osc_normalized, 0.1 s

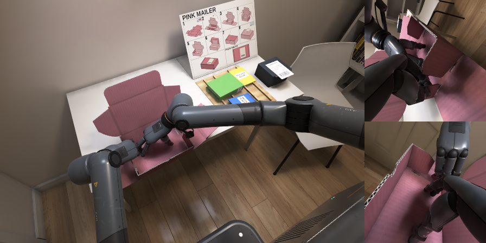R 554 132 796, 3 4 -100, 15 99 4, 96, tips 16 -13 122, 29 104 124, 6 106 124, -13 40 66. L 566 241 829, 55 1 -83, -2 100 0, 0, tips 13 -38 123, 24 -51 123, 6 -52 124, -13 -52 121. Base. Camera 167 225 1501, 52 -28 -81, -48 -88 0

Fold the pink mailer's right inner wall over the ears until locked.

[0.000, 0.000, 0.000, 0.000, 0.000, 0.000, -0.80, 0.000, 0.000, 0.000, 0.000, 0.000, 0.000, 0.000, 0.000, 0.000, 0.000, 0.000, 0.000, -0.009, 0.000, -0.008, 0.000, 0.000, 0.000, 1.00, 0.000, 0.000, 0.000, 0.000, 0.000, 0.000, 0.000, 0.000, 0.000, 0.000, 0.000, 0.000, 0.000, 0.000, 0.000]
